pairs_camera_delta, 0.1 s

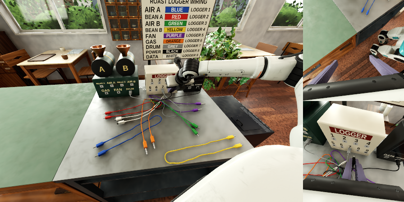R 120 -68 663, -13 22 97, 98 -13 16, 12. L -468 248 143, 10 58 81, 93 23 -28, 128. Base. Head -29 40. Camera 1302, 0 -76 -64

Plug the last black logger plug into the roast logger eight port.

R: position x=+8 y=+2 z=+28 rotation rx=+0.5 ry=+3.5 rz=+3.0 grip=-12 | L: position x=+0 y=+0 z=+0 | base forward=+0 left=+0 turn_left=+0.0
